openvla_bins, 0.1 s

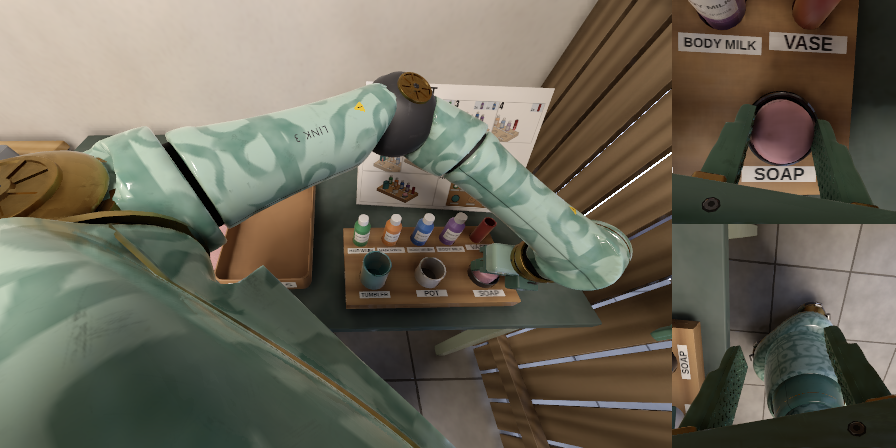R 447 170 296, -1 59 81, 34 76 -55, 59. L 320 91 503, 6 26 96, 99 13 -10, 43. Base. Head 42 55. Camera 1349, 0 -58 -82

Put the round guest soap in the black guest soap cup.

128 128 128 128 128 128 138 128 128 128 128 128 128 92 128 128 128 128 128
